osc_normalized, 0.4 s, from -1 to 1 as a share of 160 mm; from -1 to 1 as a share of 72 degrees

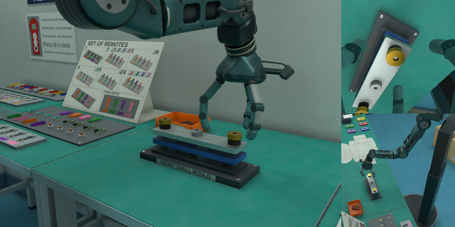R 454 247 114, -9 -8 -99, -71 -69 13, 99, tips 0 -58 152, 50 29 152, -50 29 153. Base. Camera 250 -390 313, 10 96 -25, 99 -11 0

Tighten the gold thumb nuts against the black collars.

[-0.136, -0.149, 0.357, 0.000, 0.000, 0.000, -0.35, 0.000, 0.000, 0.000, 0.000, 0.000, 0.000, 0.000, 0.000, 0.000, 0.000, 0.000, 0.000]
